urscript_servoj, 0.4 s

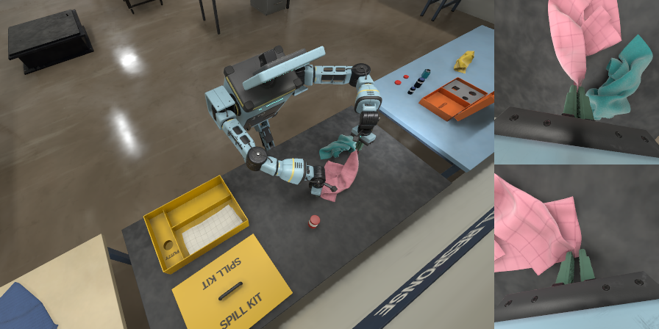R joints 107 4 -95 55 85 -68 15, 628 10 814, 13 16 -98, 60 -80 -5, 12. L joints 127 52 -100 95 89 -80 -47, 568 315 946, 16 1 -99, -99 0 -16, 3. Torso joints 402. Base. Camera 903 -546 1973, -48 23 -85, 52 85 -6
servoj([1.8750, 0.0612, -1.6650, 0.9557, 1.4898, -1.1819, 0.2684]) # right
rq_move(228) # right
servoj([2.2109, 0.9152, -1.7535, 1.6634, 1.5553, -1.3982, -0.8254]) # left
rq_move(249) # left
set_torso([0.402])
set_base([0.000, 0.000, 0.0000])

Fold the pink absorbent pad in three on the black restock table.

servoj([1.8676, 0.0546, -1.6640, 0.9503, 1.4896, -1.1749, 0.2722]) # right
rq_move(244) # right
servoj([2.2113, 0.9139, -1.7532, 1.6610, 1.5557, -1.3984, -0.8272]) # left
rq_move(246) # left
set_base([0.000, 0.000, 0.0003])
